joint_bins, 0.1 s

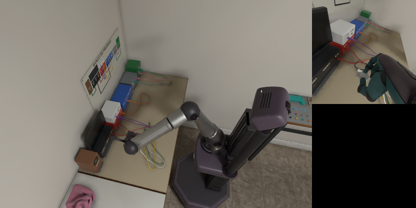R joints -18 35 17 80 -53 79 147, 599 144 144, 38 1 -93, 0 -100 0, 5, tips 18 32 106, 18 60 108, 6 45 63, -10 42 56, -22 42 50. Torso joints 587. Base. Camera 281 649 1220, 15 -61 -78, -97 -23 0

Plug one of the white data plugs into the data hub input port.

125 123 128 121 130 137 122 0 128 128 128 128 128 128 128 128 128 128 128 128 128 128 128 128 128 128 128
